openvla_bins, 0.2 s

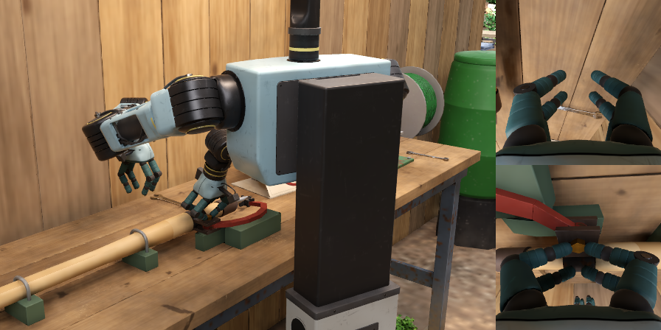R -118 135 1612, -25 83 49, -67 22 -71, 13, tips 19 -15 109, 19 15 109, -19 11 108, -19 -12 107. L -299 62 1731, 2 95 30, -91 -11 39, 34, tips 19 25 131, 19 -25 131, -19 -25 131, -19 25 131. Base. Camera 681, 0 -96 -30

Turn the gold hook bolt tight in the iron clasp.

127 128 127 128 115 122 35 128 126 129 128 131 129 128 129 127 128 127 127 128 128 128 128 128 128 78 128 128 128 128 128 128 128 128 128 128 128 128 128 128 128
